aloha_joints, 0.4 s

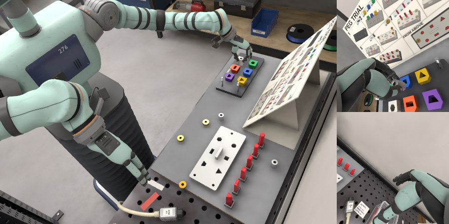R joints 114 57 -93 102 -122 80 -130, 525 -110 367, 0 0 -100, 100 0 0, 81, tips 13 -10 103, 18 89 104, 3 89 105. L joints -1 53 16 99 63 -85 51, 412 558 114, 0 0 -100, -88 -47 0, 12, tips 13 -27 104, 18 -51 105, 4 -52 105. Torso joints 340. Base. Camera 823 -190 866, -51 38 -78, 75 64 -18
[-0.012, 0.933, 0.278, 1.722, 1.105, -1.481, 0.885, 0.15, 0.013, -0.027, 0.104, 0.018, -0.051, 0.105, 0.004, -0.052, 0.105, 1.991, 1.002, -1.625, 1.786, -2.132, 1.395, -2.261, 1.00, 0.013, -0.010, 0.103, 0.018, 0.089, 0.104, 0.003, 0.089, 0.105, 0.340, 0.000, 0.000, 0.000]

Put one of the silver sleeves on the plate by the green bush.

[0.028, 0.995, 0.368, 1.441, 1.137, -1.383, 0.703, 0.00, 0.013, -0.039, 0.100, 0.018, -0.044, 0.103, 0.003, -0.047, 0.103, 1.993, 1.003, -1.625, 1.786, -2.130, 1.396, -2.263, 1.00, 0.013, -0.010, 0.103, 0.018, 0.089, 0.104, 0.003, 0.089, 0.105, 0.339, 0.000, 0.000, 0.000]
